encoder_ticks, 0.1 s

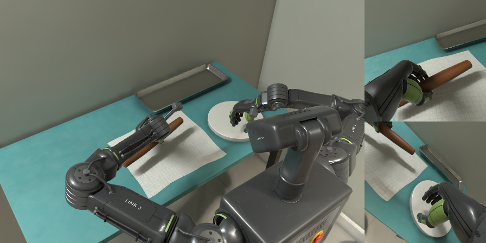R joints 69 73 -57 132 -112 78 -134, 414 -251 75, 0 0 -100, 98 20 0, 36, tips 15 22 124, 21 72 125, 4 72 126, -12 73 122, -28 75 110. L joints 103 34 -102 107 60 -63 102, 536 44 70, 6 -35 -93, -98 -18 1, 30, tips 15 -24 124, 21 -70 125, 4 -68 125, -13 -65 122, -28 -66 109. Torso joints 329. Base. Camera -240 507 974, 59 -44 -67, -57 -82 3
2837,2875,1405,3550,776,2938,527,36,15,22,124,21,72,125,4,72,126,-12,73,122,-28,75,110,3219,2432,888,3270,2734,1334,3206,30,15,-24,124,21,-70,125,4,-68,125,-13,-65,122,-28,-66,109,329,0,0,2048

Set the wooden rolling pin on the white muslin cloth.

2836,2875,1405,3551,776,2938,527,36,15,21,124,21,73,125,4,72,126,-12,73,122,-27,75,110,3198,2412,898,3266,2740,1388,3138,15,15,-37,121,21,-61,123,4,-65,124,-13,-63,122,-27,-66,109,329,0,0,2048
